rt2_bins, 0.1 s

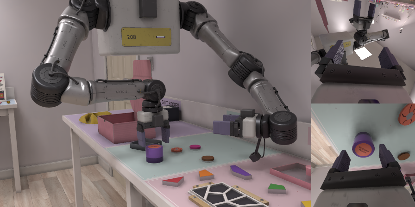R 280 -73 892, 0 1 -100, -2 100 0, 78. L 470 72 964, -79 -61 0, 61 -79 0, 94. Base. Camera 1272 -516 1165, -90 41 -13, 42 91 -3

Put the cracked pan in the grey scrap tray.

0 126 131 131 127 129 141 45 128 128 128 128 128 128 0 128 128 128
